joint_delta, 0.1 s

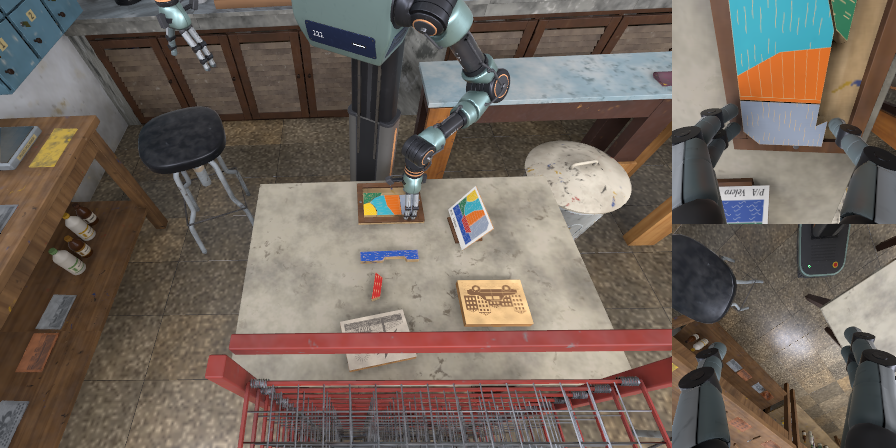R joints 2 125 127 -60 72 121, 367 -364 425, 0 0 -100, 0 100 0, 126, tips 0 -75 146, 12 74 147, -12 74 147. L joints -36 30 125 24 -86 49, 235 320 34, 0 0 -100, -85 -53 0, 100, tips 0 60 145, 12 -58 146, -12 -58 147. Torso joints 932. Base. Camera 945 533 968, -45 -33 -83, -53 84 -5

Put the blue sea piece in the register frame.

L498510510507495509499t500499500i500500500m500500500 B500500500
